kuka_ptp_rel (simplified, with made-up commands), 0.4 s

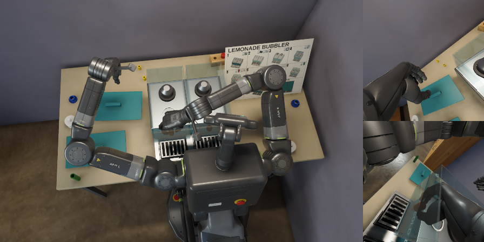R joints 131 4 -81 114 97 -54 30, 287 178 202, 3 4 -100, 4 100 4, 26, tips 15 27 124, 24 68 125, 6 68 126, -10 42 59, -22 41 53. L joints 152 66 -99 94 97 -93 26, 511 378 312, -9 0 -100, -100 4 9, 28, tips 15 -25 125, 21 -68 125, 4 -68 125, -12 -68 122, -28 -71 109. Torso joints 112. Base. Camera -116 192 1343, 36 -5 -93, -12 -99 1

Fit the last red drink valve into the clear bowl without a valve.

R: PTP_REL {A1 5.33, A2 0.29, A3 7.35, A4 -8.64, A5 11.32, A6 -7.48, A7 -7.20}
R: GRIP(26.9)
R: SET_ring({ring_x 0.1, ring_y -2.1, ring_z 3.6})
R: SET_little({little_x 0.7, little_y -1.8, little_z 2.8})
L: PTP_REL {A1 0.15, A2 -0.05, A3 0.10, A4 -0.08, A5 0.04, A6 -0.15, A7 -0.02}
L: GRIP(28.0)
SET_torso({t1 -0.8})
